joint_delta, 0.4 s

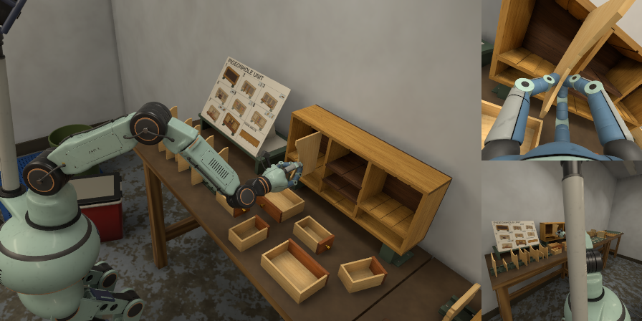R joints 52 48 81 133 66 -54, 579 -506 198, 99 -15 5, -15 -99 2, 1, tips 0 -12 146, 4 5 146, -6 5 145. Torso joints 230. Base. Camera -356 -1050 943, 62 54 -57, 68 -73 6

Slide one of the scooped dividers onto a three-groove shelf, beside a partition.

R470551382501437537508t500519489i482486485m518488486 B500500500
